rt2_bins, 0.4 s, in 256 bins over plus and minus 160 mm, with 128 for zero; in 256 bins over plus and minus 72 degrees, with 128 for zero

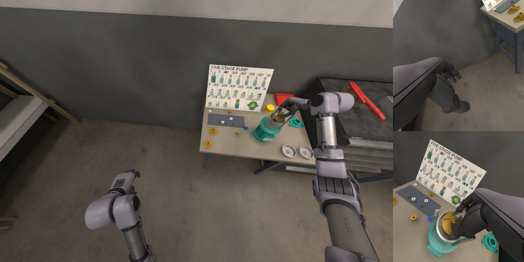R 582 -525 1004, -3 25 -97, 99 -9 -6, 6, tips 16 31 124, 22 60 125, 5 45 63, -12 43 56, -28 40 51. L 346 262 915, -1 6 -100, -100 2 1, 59, tips 15 -10 125, 24 -84 126, 5 -84 125, -14 -85 122, -36 -84 109. Base. Camera 225 -9 1574, 48 -7 -87, -14 -99 0

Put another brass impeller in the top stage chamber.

0 128 129 113 128 128 122 255 128 128 128 128 128 128 128 128 128 128 128 128 128 128 128 128 128 128 128 128 128 96 128 128 128 128 128 128 128 128 128 128 128 128 128 128 128 128 128 128
